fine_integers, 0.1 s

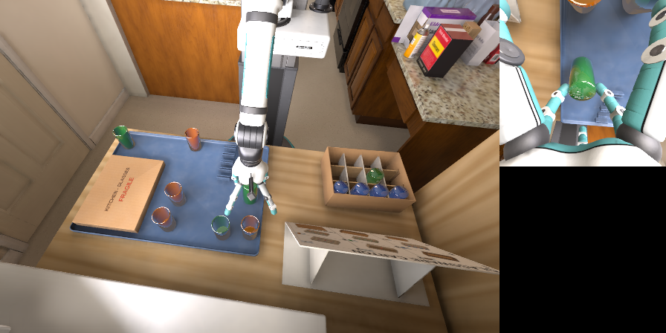R 624 8 894, 3 1 -100, -70 -71 -2, 158, tips 0 -118 127, 111 -36 129, 18 24 153, -69 95 129, -31 -9 153. Base. Camera 986 47 1552, -56 -6 -83, -14 99 2
62402,755,89439,-28919,11884,-355,15810,0,-11838,12691,11147,-3602,12948,1784,2427,15286,-6902,9466,12934,-3135,-882,15336,0,0,0

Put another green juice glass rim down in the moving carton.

62944,816,89427,-28909,11880,-392,15810,0,-11845,12684,11144,-3599,12954,1397,2107,15158,-6938,9514,12880,-2687,-630,15217,-1,-2,1
